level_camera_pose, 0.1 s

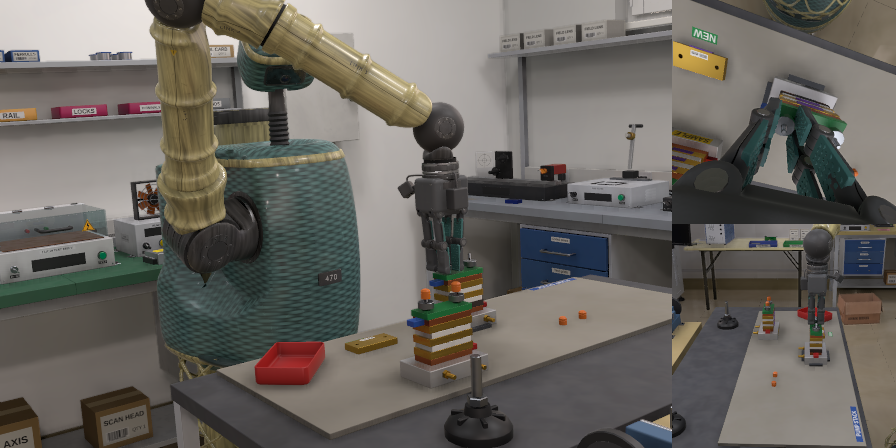R 172 276 1337, 0 100 -1, 82 0 57, 18. Camera 410, -1 15 99, 100 6 0
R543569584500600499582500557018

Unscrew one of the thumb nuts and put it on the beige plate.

R543569585501600501547499588000
